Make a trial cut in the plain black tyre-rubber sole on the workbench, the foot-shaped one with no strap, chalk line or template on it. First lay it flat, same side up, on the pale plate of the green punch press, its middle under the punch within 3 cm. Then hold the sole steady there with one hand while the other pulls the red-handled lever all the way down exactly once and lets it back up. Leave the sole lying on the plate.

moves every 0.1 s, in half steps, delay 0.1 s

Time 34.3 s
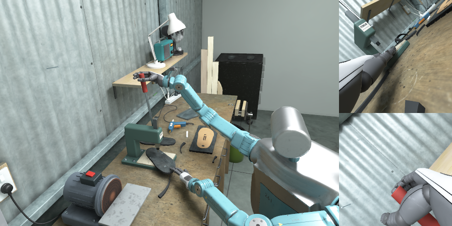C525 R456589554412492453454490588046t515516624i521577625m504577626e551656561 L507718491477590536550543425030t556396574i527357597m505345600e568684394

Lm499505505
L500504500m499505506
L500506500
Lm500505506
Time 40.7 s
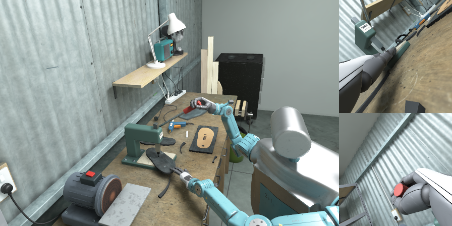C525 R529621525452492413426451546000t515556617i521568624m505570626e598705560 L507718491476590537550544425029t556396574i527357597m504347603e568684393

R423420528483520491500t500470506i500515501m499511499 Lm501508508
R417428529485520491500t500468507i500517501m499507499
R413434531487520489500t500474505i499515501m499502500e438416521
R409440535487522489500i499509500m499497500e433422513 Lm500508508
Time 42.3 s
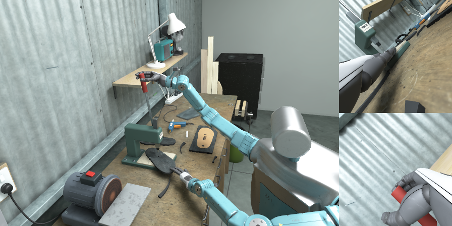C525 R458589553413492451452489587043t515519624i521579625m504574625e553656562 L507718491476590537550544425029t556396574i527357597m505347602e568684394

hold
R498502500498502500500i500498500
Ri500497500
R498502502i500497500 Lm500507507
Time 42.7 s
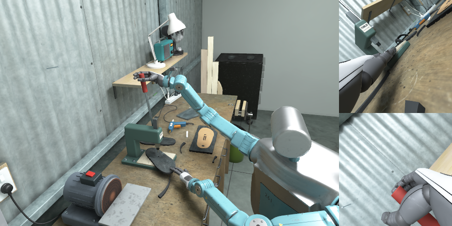C525 R456589554412492453454491588042t515519624i521577625m504575625e552656561 L507718491476590537550544425029t556396574i527357597m505347602e568684394

Rt500493500i500505500m500507500 L500502498
R502500504t500487500i500512500m500513500 L500494498m499507507
R507500507t500483500i500517500m500517500 L500480498
R513500509t500484500i500515500m500516500 L502462496
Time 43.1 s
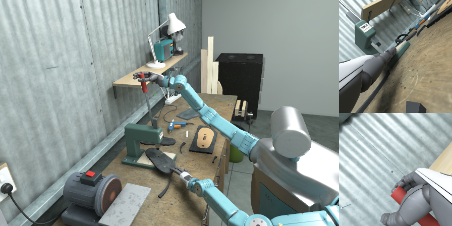C525 R456590554412492453454491588058t515511624i521584625m504583625e552656562 L507717491476590536550543425028t556396574i527357597m504349604e567683393

R521502514m500510500 L509452483m500502503
R529502516 L521450462m500496496e490464445
R542504524 L531454444m501494494e494460423
R558506531 L537462437e501470420
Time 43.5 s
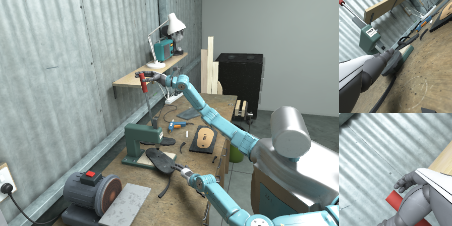C525 R460590557412492454454491588083t515498624i521595625m504596625e554657563 L509708487477591535550542425027t556396574i527357597m504352608e566678387

R574510532 L539468435m500497497e507474420
R584516525 L540470433e510464421
R581520515 L535472437e514466429
R572520506 L532474446e517478441
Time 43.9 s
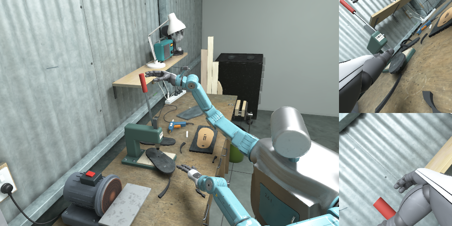C525 R475592563412491454454491589084t515497624i521596625m504596625e563663567 L517701473476590535550543425029t556396574i527357597m504347602e567671370

R556518501 L526480458e516486453
R540514499 L517486469
R524508500 L509492483
hold
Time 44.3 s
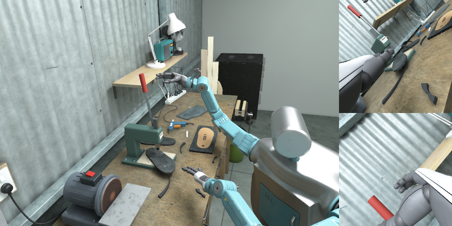C525 R487596563412491454455491589084t515497624i521596625m504596625e571669570 L523696463477591535551542425029t556396574i527357597m504347602e570668360

hold
hold
hold
hold
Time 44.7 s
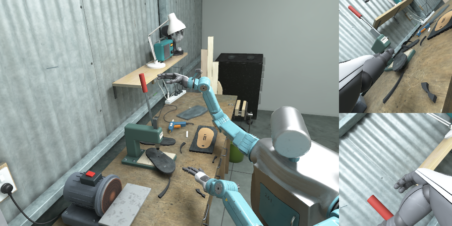C525 R489596563412492454454491588084t515497624i521596625m504596625e571670570 L523696463477591535550542425029t556396574i527357597m504347602e570668359

hold
hold
hold
hold
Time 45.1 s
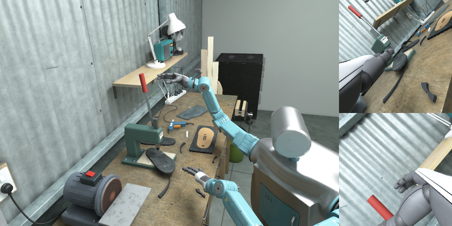C525 R489596563412492453454491588084t515497624i521596625m504596625e571670570 L523696463477591535550542425029t556396574i527357597m504347602e570668359

hold
hold
hold
hold
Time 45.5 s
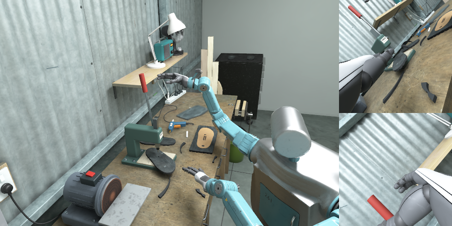C525 R489596563412492453454491588084t515497624i521596625m504596625e571670570 L523696463477591535551542425029t556396574i527357597m504347602e570668359

done
